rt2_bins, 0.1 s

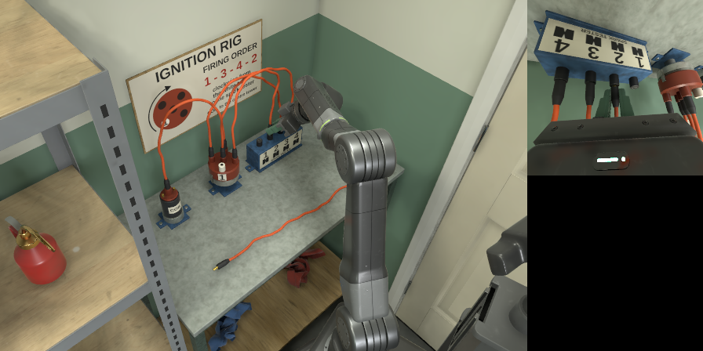R 576 -367 125, 68 13 -72, -17 98 1, 14. Camera 3 534 1099, 37 -56 -74, -83 -56 1

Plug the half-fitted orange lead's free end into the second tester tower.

0 128 128 126 128 128 128 255
